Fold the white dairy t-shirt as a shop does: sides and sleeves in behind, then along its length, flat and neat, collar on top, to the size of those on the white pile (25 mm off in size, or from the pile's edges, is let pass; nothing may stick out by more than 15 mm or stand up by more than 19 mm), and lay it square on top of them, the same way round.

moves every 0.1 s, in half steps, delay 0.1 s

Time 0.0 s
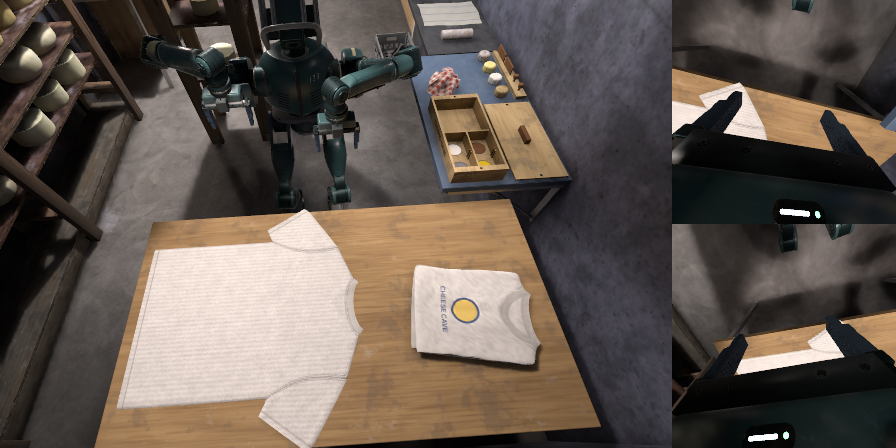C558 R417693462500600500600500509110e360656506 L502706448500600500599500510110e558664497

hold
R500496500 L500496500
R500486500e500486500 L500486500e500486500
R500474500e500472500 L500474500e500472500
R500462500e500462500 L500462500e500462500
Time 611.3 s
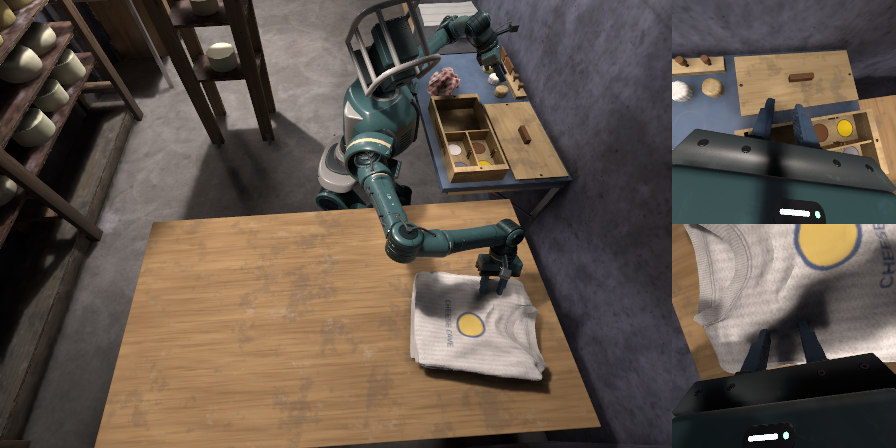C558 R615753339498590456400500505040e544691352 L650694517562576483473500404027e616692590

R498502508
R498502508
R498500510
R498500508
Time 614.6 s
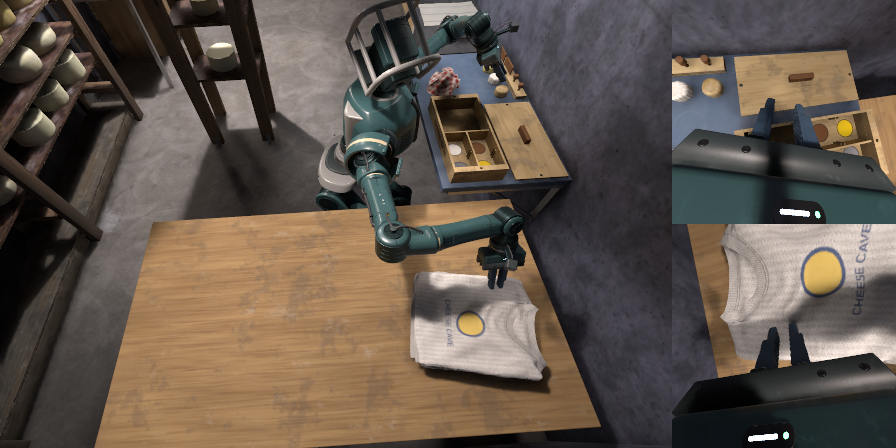C558 R612737338508589454401502488015e536689351 L650694517562576483473500404027e616692590

R492486483495474496500
R492484481494472495500
R492484481493470497500
R490484480493470497500
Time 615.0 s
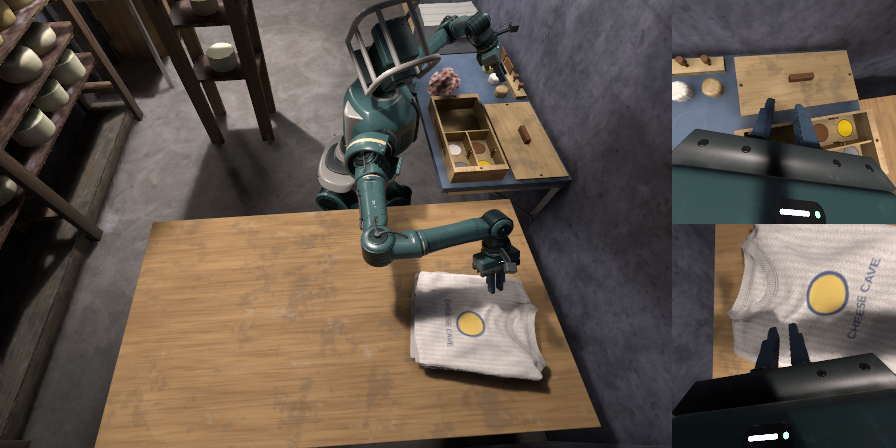C558 R611734334520586453406504467015e527692350 L650694517562576483473500404027e615692590

R490484480494468495500
R490482480494468495500
R490484480494468495500
R490482480494466495500
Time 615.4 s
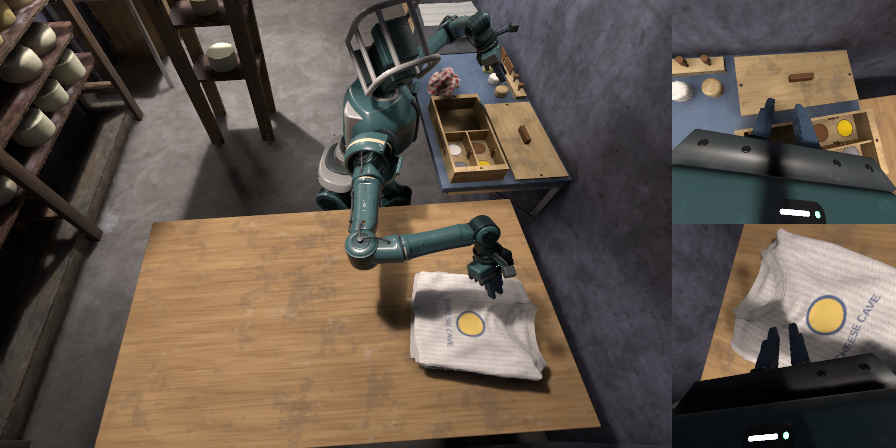C558 R608730329534583455416505446015e518698350 L650694517562576483473500404027e615692590

R491482478493466497500
R491484478493468497500
R492484481495468496500
R490484480495468496500
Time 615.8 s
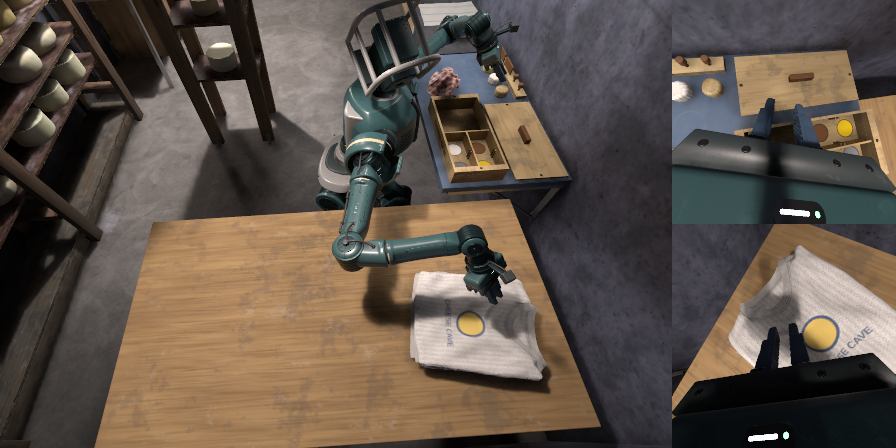C558 R606726325547579462433505426015e510703351 L650694517562576483473500404027e615692590

R492484481494470495500
R491484482493472497500
R491484482493472497500
R492486483495474496500
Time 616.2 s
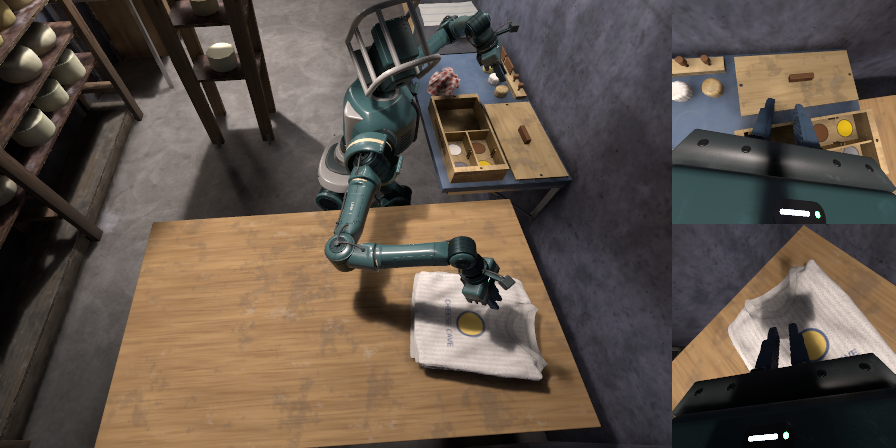C558 R604723321557576470451503413015e505706353 L650694517562576483473500404027e615692590

R493488486495476496500e496512503
R494488488495476497500e499514502
R494490488496478498500e500506500
R494492488496482498500
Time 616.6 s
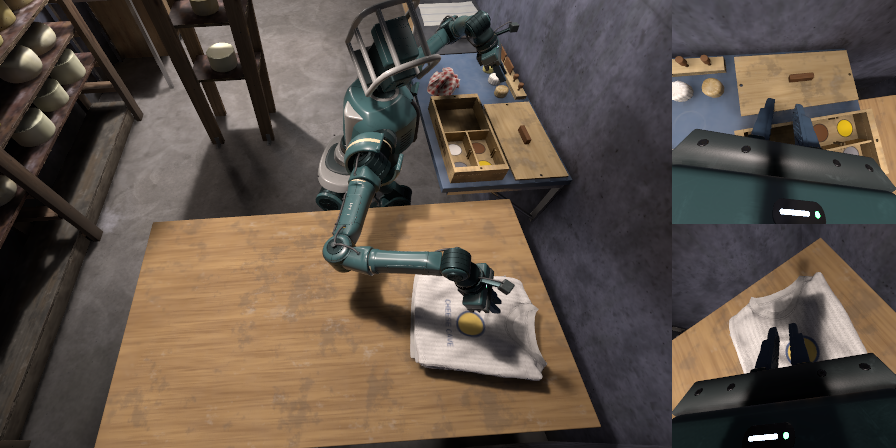C558 R603720318564574479469501405015e504709353 L650694517562576483473500404027e616692590

R496496494498490499500
R499498497
hold
R500500500
